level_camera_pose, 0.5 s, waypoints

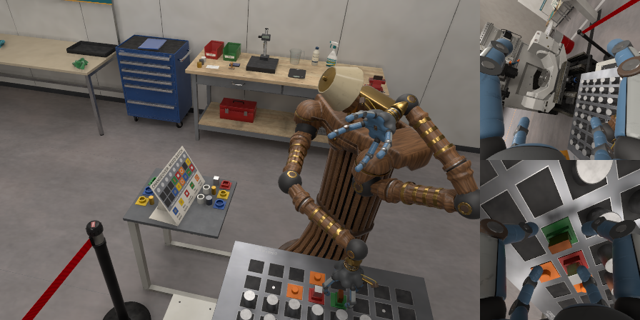R 491 1367 868, 0 100 0, -99 0 -15, 105, tips 0 -62 179, 62 0 179, 0 63 179, -63 0 178. L 427 691 1013, -78 28 -56, -52 22 83, 195, tips 0 110 179, 110 0 179, 0 -110 179, -110 0 179. Base. Camera 2346, 2 61 79, 100 -3 0
R623842467500600500401500485105t500500500i500500500m500500500r500500500 L607673503422528444448522583195t500500500i500500500m500500500r500500500 B500500500

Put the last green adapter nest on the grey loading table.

R623855466500600500401500485063t500523500i477500500m500478500r521500500
